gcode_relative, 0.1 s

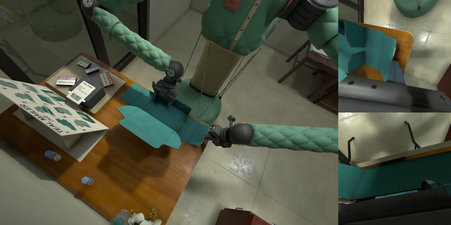R 547 -123 768, 42 -1 -91, 3 100 0, 80. L 592 172 790, -1 -41 -91, 3 91 -41, 0. Base. Camera 966 65 1565, -44 -14 -89, -51 85 12

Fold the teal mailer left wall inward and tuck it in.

T2 G91 G1 X0.0 Y-7.8 Z-3.3 A-2.5 B0.5 C-0.1 S0.0
